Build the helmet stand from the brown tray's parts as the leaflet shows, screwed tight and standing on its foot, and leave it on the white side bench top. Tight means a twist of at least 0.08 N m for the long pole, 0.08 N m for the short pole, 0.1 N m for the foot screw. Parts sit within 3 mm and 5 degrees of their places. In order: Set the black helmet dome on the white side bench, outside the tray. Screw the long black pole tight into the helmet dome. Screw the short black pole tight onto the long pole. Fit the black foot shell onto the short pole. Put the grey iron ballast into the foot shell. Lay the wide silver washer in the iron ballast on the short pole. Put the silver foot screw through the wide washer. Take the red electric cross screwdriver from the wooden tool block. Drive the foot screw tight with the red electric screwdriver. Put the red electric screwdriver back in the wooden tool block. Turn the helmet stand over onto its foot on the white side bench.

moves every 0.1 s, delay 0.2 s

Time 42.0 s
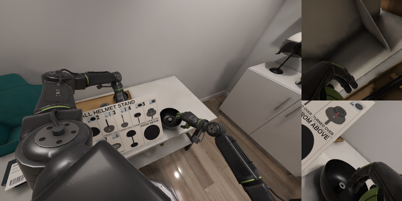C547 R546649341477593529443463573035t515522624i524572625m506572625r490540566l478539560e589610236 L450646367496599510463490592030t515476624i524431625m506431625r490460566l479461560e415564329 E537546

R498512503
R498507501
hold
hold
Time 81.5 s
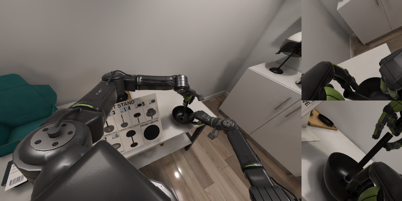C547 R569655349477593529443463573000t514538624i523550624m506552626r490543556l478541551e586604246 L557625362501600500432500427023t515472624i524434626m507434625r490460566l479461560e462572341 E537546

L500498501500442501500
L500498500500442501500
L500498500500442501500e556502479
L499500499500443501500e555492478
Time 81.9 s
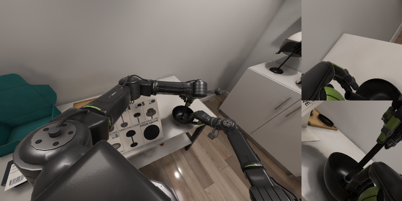C547 R569655349477593529443463573000t514538624i523550624m506552626r490543556l478541551e586604246 L557624363502600500508499400023t515472624i524434626m507434625r490460566l479461560e479576338 E537546

L498499499500448501500t500496500i500506500m500505500e550484479
L498498499500455501500e544481479
L499497500500461501500t500496500i500506499m500505500
L499497499500470500500t500499500i499502500m499500500
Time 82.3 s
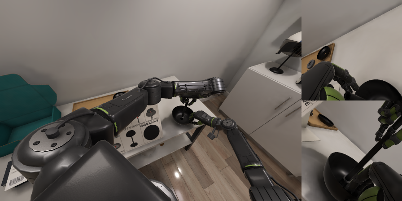C547 R569655349477593529443463573000t514538624i523550624m506552626r490543556l478541551e586604246 L557625363501600500577500436018t515470624i524437626m507437625r490460566l479461560e500574330 E537546

L498499498500485500500t500495499i499504499m500502499r500500499l500500499
Lt501489497i499506498m500505498r500500497l501500497
L498499499500500500500t501486496i499507498m500507498
Lt501490497i500503499m499505498r500500497l501499497
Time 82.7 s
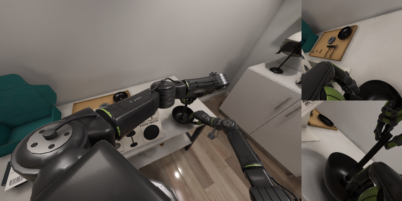C547 R569655349477593530443463573000t514538624i523550624m506552626r490543556l478541551e586604246 L557625363500600500594500466011t515467624i523443625m506440625r490460565l479461559e512569322 E537546

Lt501490497i500502499m499507497r500500497
Li500502499l500500498
Lt500490497r500500497l500500498
Lt500489496m500507497l500500498
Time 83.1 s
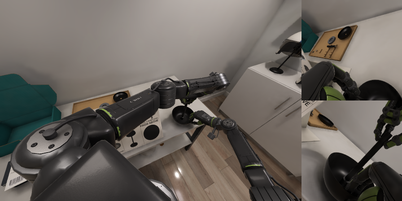C547 R569655349477593529443463573000t514538624i523550624m506552626r490543556l478541551e586604246 L557625363500600500594500466007t516465624i523447624m506440625r490460561l479460555e512569322 E537546

Lr500499497l500499498
Lm500508497l500499498
L498499499i499502500
Lr499499499l500499499
L498499499500501500500
L499500499500513500500e487499510
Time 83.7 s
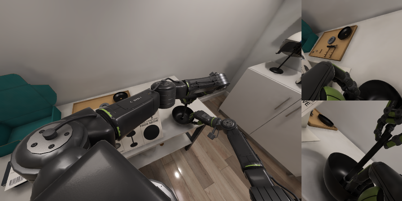C547 R569655349477593529443463573000t514538624i523550624m506552626r490543556l478541551e586604246 L557625363500600500594500466006t515465624i523447624m506440625r490459557l479459552e512569322 E537546

L499500498500528500500t500488496r500499499
L498500497500536500500
L498500497500543500500
L498500498499551500500
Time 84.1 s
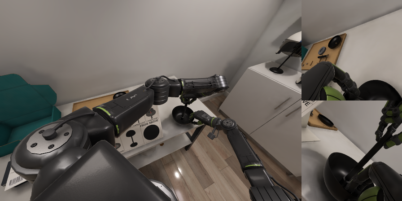C547 R569655349477593529443463573000t514538624i523550624m506552626r490543556l478541551e586604246 L557624363500600500582500442006t516465624i523447624m506441625r490458556l478458551e506569327 E537546

L498501498499556500500e452494524
L498501498500556500500
L498501497500557500500t498489496l500500499
L498501497500557500500e452494512
